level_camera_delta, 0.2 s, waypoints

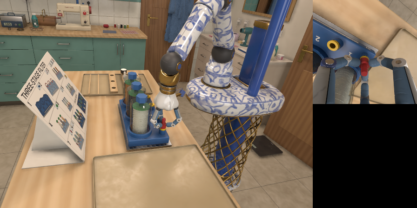R 69 472 680, 0 100 0, 26 0 -97, 22, tips 0 -20 132, 16 9 133, -16 9 132. Base. Camera 552, 4 49 87, 100 -9 0

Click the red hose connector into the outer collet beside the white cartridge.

R501475501500500500505t500496499i503502499m497502499 B500500500
